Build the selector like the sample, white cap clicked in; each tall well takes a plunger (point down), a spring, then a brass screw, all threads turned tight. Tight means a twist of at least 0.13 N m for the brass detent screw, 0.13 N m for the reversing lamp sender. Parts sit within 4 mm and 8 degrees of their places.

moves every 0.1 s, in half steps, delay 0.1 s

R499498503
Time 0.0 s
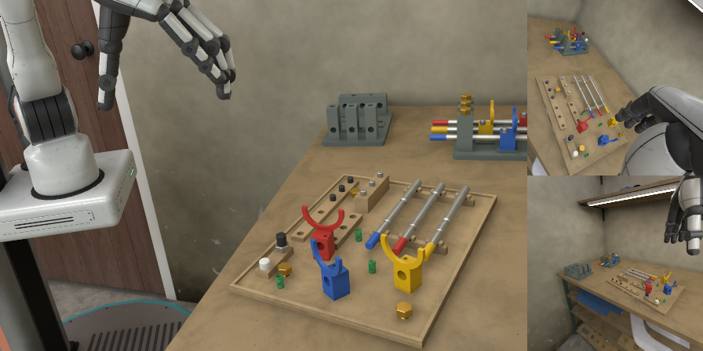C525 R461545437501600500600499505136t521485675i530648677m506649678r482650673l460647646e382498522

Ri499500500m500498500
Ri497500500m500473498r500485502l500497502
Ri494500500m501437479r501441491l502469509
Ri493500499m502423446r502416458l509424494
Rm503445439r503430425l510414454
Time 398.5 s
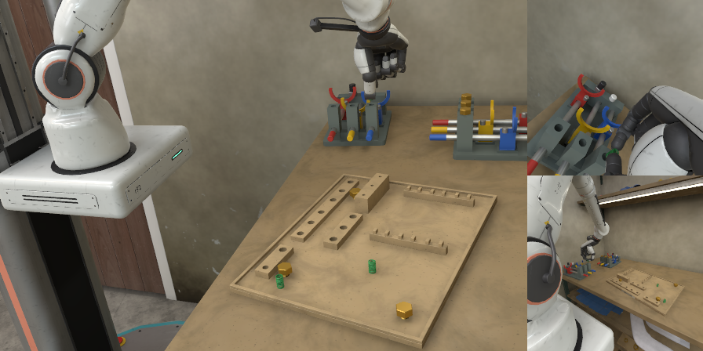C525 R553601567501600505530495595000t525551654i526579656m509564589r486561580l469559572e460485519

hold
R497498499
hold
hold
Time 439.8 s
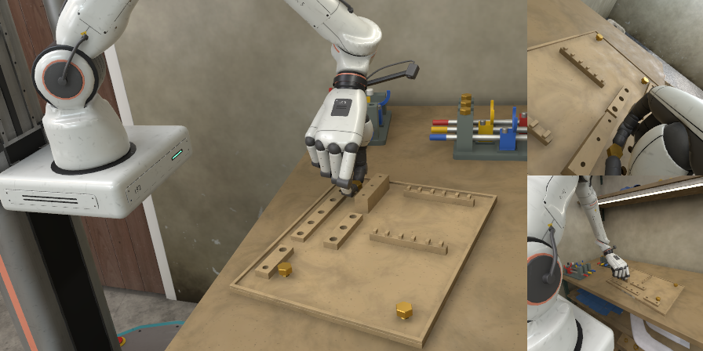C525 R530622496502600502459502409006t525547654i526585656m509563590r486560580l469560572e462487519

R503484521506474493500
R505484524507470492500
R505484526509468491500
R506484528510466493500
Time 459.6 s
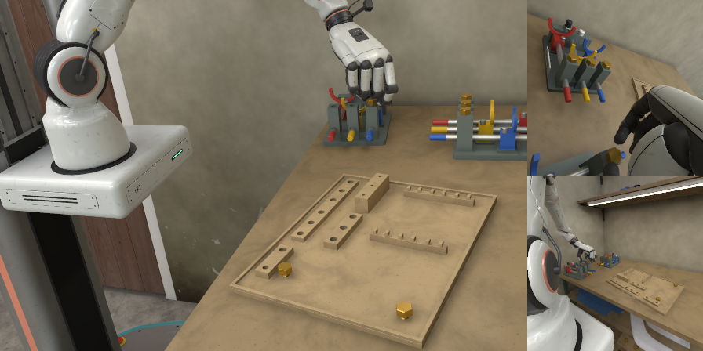C525 R552605566499600500561500421017t524538655i524592657m509561600r486558588l469557578e451485542

R497498499502410499500r500500503
R499498498504416498500m499500502r500500503
R499496498504422498500r500500503l500500502
R499496498504438498500t500501500r500500503l500500502
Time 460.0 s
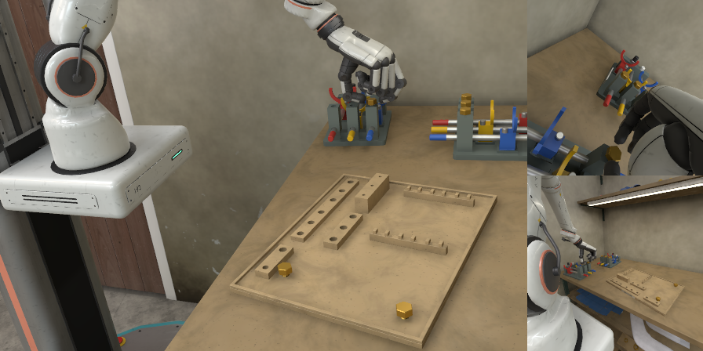C525 R552605566499600499597501476014t524541654i525592656m509561604r486557591l470555582e445477532

R498496496504470498500m500500501
Rl501501501
R499496498
hold
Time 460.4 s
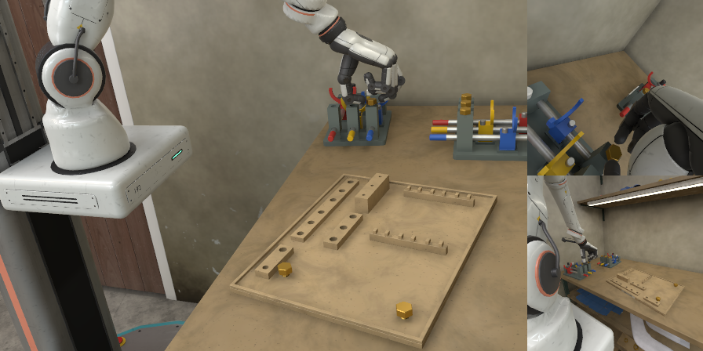C525 R552605566500600500600500497014t524542654i525592656m509561605r486557594l470555584e444476530

R497498499500494500500t500504500i500495500
R497498499500478500500
R499498498500470500500t500504500i500495500
R501496497502480499500i500495500
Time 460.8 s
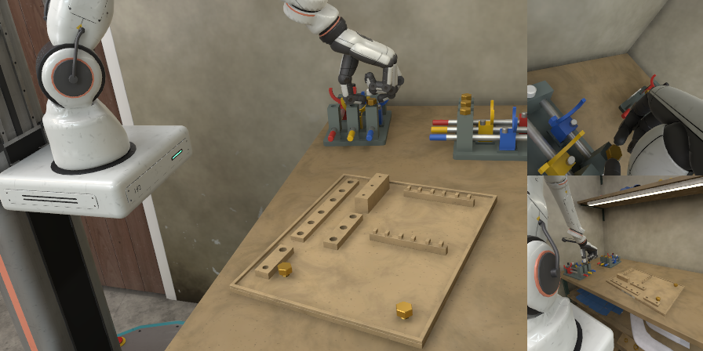C525 R552605566500600500600500507009t524545654i525588657m509561605r486557594l470556584e445476528

R499498498502494499500t500498500i500495500
Ri501495500
R497498499500504500500i500498500
R497498499500516500500t501509497i501492496m500501499r500500498l500500499
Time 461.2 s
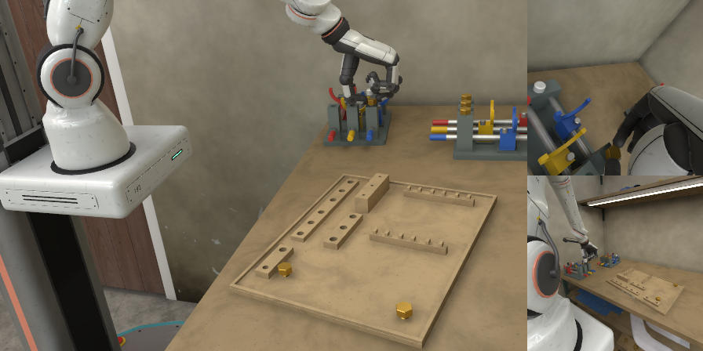C525 R553605566500600500599500512008t524544654i525584657m509561605r486558594l470556584e445476528

R497498499500530500500t502518493i503484491m500500496r500500496l500500496
R497498499500538500500t503525489i505477486m500500495
R497498499499544498500m500500495r500500496l501501496
R497496499497560499500t503524489i505476486m500500495r500500496l501501496
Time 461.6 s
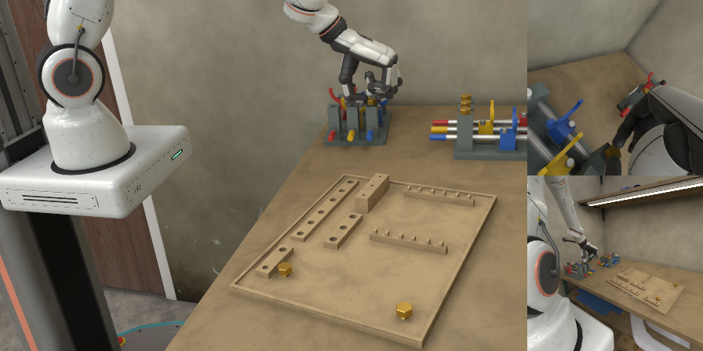C525 R552605566500600501599500489004t524547654i525583657m509562601r486557590l470556581e445477532

R497498499497576499500m500500496r499500496
R497498499499586498500m500500496r499501496l500501497
R497498499500588500500m500500496r500501496l500501497
R500498500498584501500m500500496r500501496l500501497
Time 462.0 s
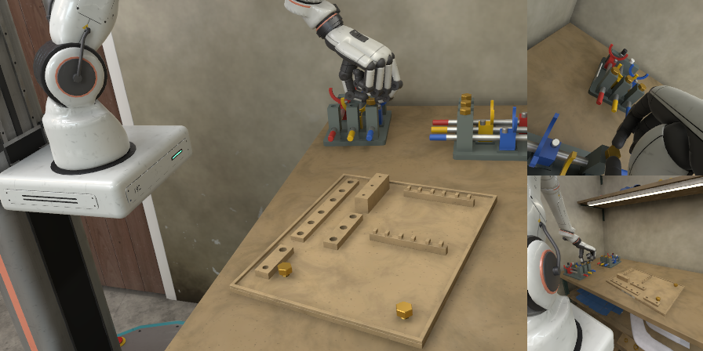C525 R552605566501600501577500436004t524547654i526583658m509562595r486558585l470557576e450483541

R500498500498586501500m500500496r500501496l500501497
R500498500498586501500
R501498502498586501500m500502498r499502498l500501498
R503498501501586502500
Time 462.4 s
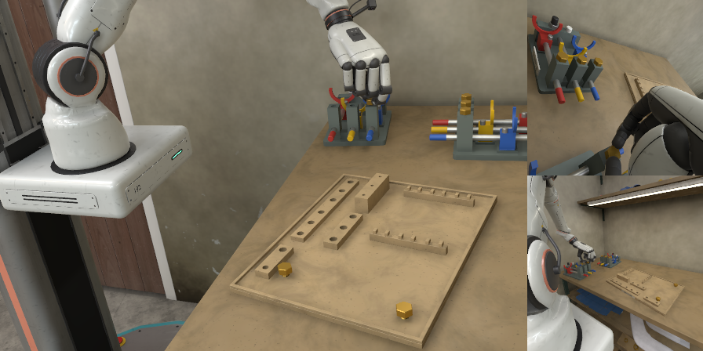C525 R551605566501600500522500402004t524547654i525583658m509562591r486559581l469559573e461497549

R503498501501586502500
R504498500500586500500m500501499r500502499
R504498500502578499500
R504498498503544501500
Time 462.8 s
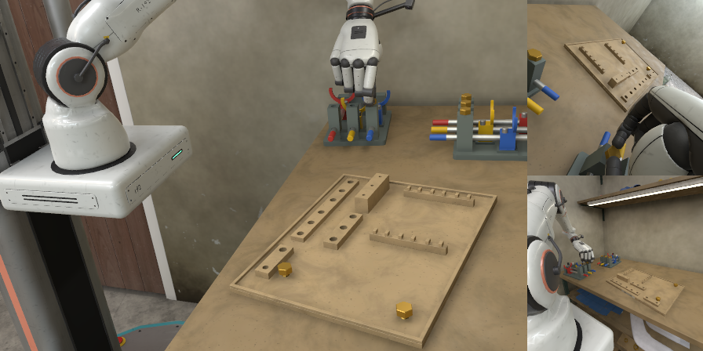C525 R551605567501600499458500409005t523547654i525583658m509564589r486561580l469559572e473516551

R503498497503512501500
hold
hold
Rt503517492i504482489
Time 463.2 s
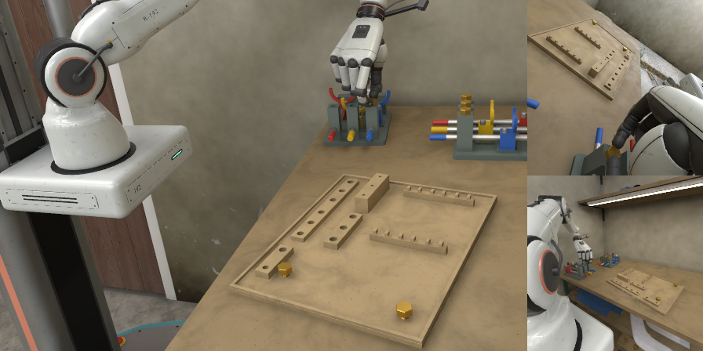C525 R551605567500600500447500415005t523548654i525583658m509564589r486561579l469559572e474518551

R503498497500492500500t501505498i501494497
R503498497500464500500t500499500i499500500
R502498495500432500500t500498500i499501500
R499498494500416500500t501497500i500502500
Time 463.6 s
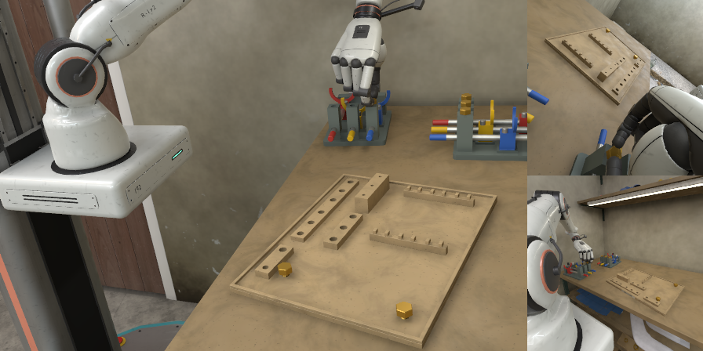C525 R551605567500600500472500404007t523546654i525585659m509564589r486561579l469559572e470510551

R498498496500412500500t500498500i500502500
R497498497500410500500t500495501i499508499m500499503r500499502l500499502
R497496497501410497500t500494501m500498509r500497505l501498505
R497496497501410497500t500494501i499504499m500497511r500497509l501497508
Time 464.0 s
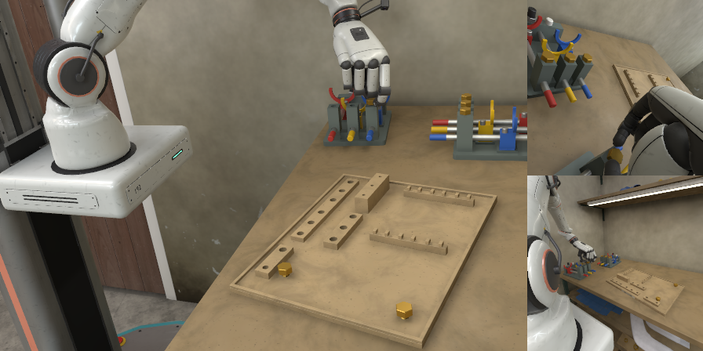C525 R552605566499600500538501408016t524540655i524591658m509563593r486560582l469558574e457492546

R497496497501408497500t500497499i500500499m500499510r500499506l500499506
R497498499502408499500t500502499m500500507r500500505l500499503
R497496499502410499500t500505499m500500503r500500503l501500502
R497496499502416499500t501504500m500500503r500500503l501500502
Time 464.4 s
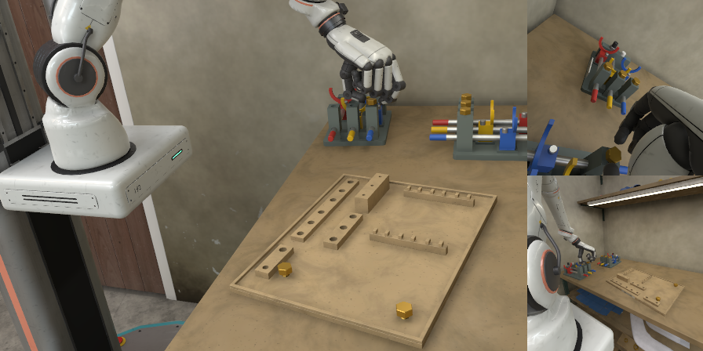C525 R552605566499600500589501454016t524540654i524592657m509562603r486558590l469556580e447480537

R497496499504422498500r500500503l501500502
R499496498504438498500l500500503
R501496497503470497500r500499502
hold
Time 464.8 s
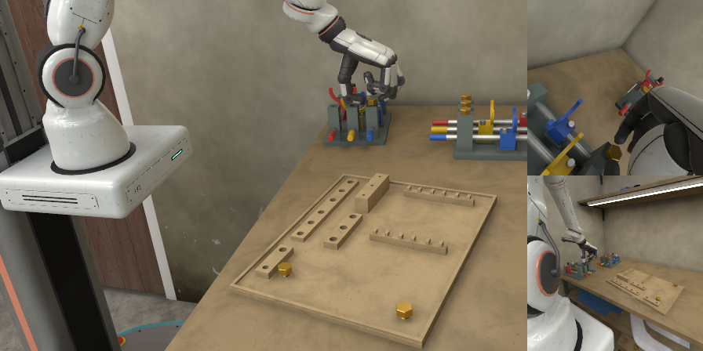C525 R552605566500600500600500496014t525542655i524592657m509561605r486558593l469556584e445476530

R499496498502500499500r500499501l501499501
hold
hold
hold
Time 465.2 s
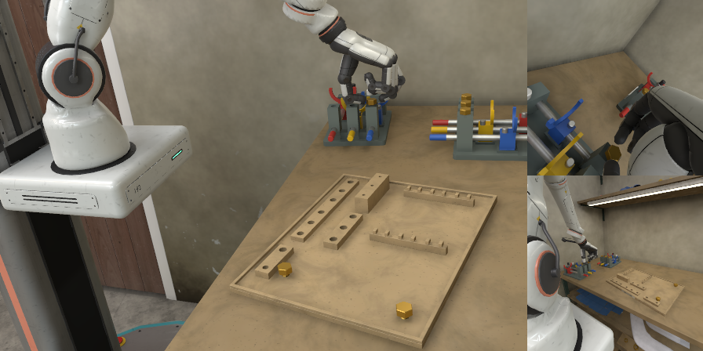C525 R553605566500600500600500496014t525542655i524592657m509561605r486557594l470555585e444476530

R497498499500484500500t500505500i501495500
R498498501500468500500
R499498498500476500500i501495500
Rt500498500i501495500
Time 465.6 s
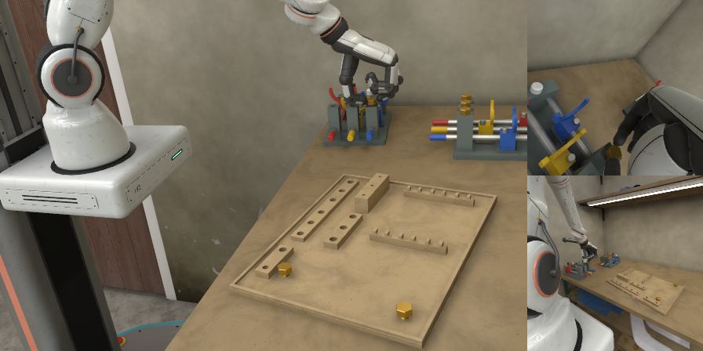C525 R553605566500600500599500511008t525545655i525587657m509561605r486557594l470555585e445476528

Ri500495500
R499498498502504499500i500495500
R497498499500516500500t501507497i501494496m500500499r500500499l500501499
R495498498500530500500t502517493i503486491m500500496r500500496l501501497
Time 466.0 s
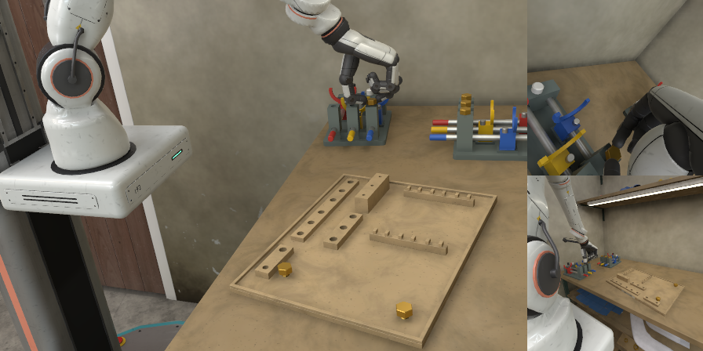C525 R553605566500600500600500507007t525544654i526583657m509561605r486557594l470555584e445476529

R495498498500538500500t503524489i505479486m500499495l501501496
R497496499499546498500i504477486m500500495r500500496l501501496
R497496499499562498500t502523490i505476486m500500495r500500496l501501496
R497496499499578498500m500500495r500500496
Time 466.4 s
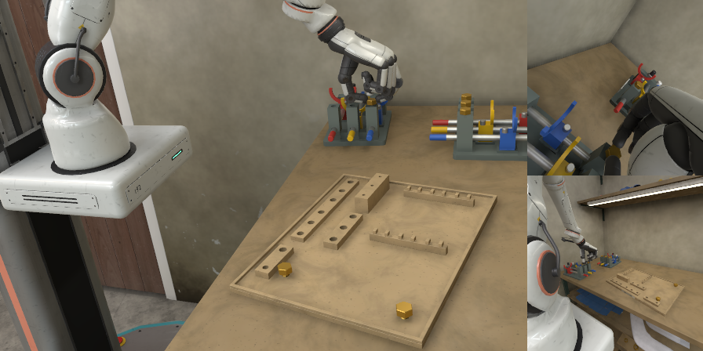C525 R552605566500600501595500470004t526547654i526583657m509561599r486557588l470557579e445478534

R498496501498584501500m500500496r500501496l500501497
R498498501498586501500m500500496r500501496l500500497
R498498501498584501500m500500496r499501496l500501497
R500498500498584501500
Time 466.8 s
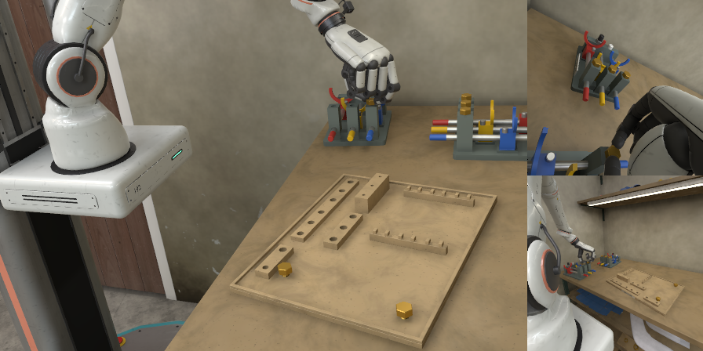C525 R551605566500600501558501419004t525547654i526583657m509561593r486558583l470558575e452486543

R501498502498586501500t502524488m500501497r499501497l500501497
R501498502498586501500
R503498501500586500500
R503498501500586500500i505476484m500502499r500502499l500501499
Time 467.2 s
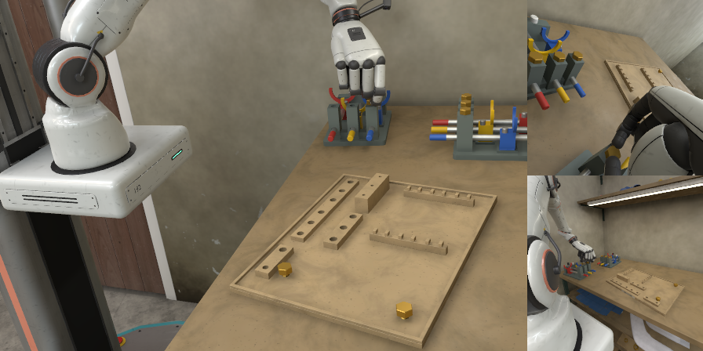C525 R551605567501600500496500400004t525547654i526583658m509562590r486559580l469559573e464502550

R503498501500584500500
R503498501503576501500
R502498499503544501500
hold
